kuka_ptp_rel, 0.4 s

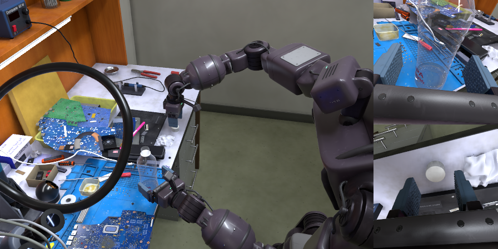R joints 83 73 -67 83 -95 75 -147, 739 -391 56, 2 -2 -100, 6 100 -2, 53. L joints 37 -7 -8 100 -150 24 -35, 721 -19 80, 85 -52 1, -52 -85 0, 94. Torso joints 132. Camera 441 698 883, 18 -78 -60, -98 -21 -1

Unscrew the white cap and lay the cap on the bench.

R: PTP_REL {A1 -0.40, A2 7.73, A3 1.75, A4 14.09, A5 -8.50, A6 -5.13, A7 10.03}
R: GRIP(93.5)
L: PTP_REL {A1 -8.16, A2 1.22, A3 -1.22, A4 10.89, A5 0.49, A6 3.78, A7 0.14}
